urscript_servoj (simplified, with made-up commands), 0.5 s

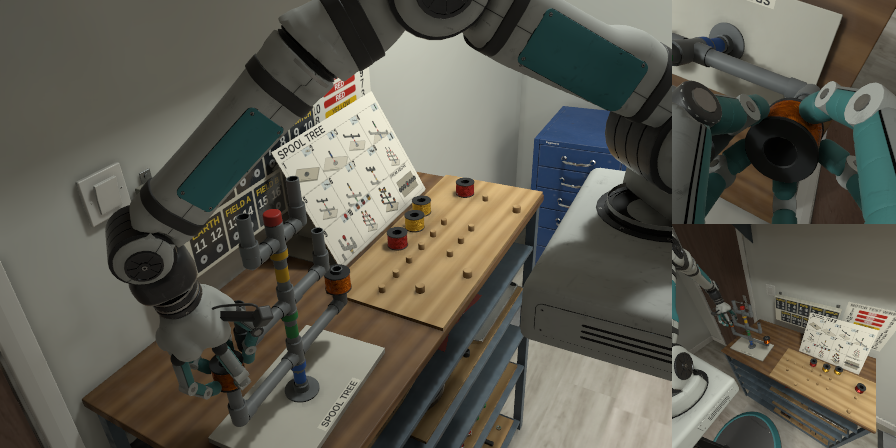R joints -42 48 82 -14 61 -5, 523 348 198, 0 -29 -96, 57 79 -23, 43, tips 0 -30 147, 29 -9 146, 18 25 147, -17 24 146, -27 -8 147. Torso joints 861. Base. Camera 12 757 767, 51 -70 -50, -84 -54 -10
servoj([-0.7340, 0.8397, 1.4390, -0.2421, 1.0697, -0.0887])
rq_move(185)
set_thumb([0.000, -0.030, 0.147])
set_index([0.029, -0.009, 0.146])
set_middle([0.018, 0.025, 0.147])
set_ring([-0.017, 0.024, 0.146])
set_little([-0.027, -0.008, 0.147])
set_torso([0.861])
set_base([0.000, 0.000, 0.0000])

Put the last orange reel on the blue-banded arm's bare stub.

servoj([-0.7340, 0.8541, 1.4375, -0.2439, 1.0572, -0.0853])
rq_move(208)
set_thumb([0.000, -0.018, 0.142])
set_index([0.013, -0.005, 0.139])
set_middle([0.007, 0.012, 0.140])
set_ring([-0.008, 0.013, 0.140])
set_little([-0.011, -0.004, 0.141])
set_base([0.000, 0.000, -0.0003])
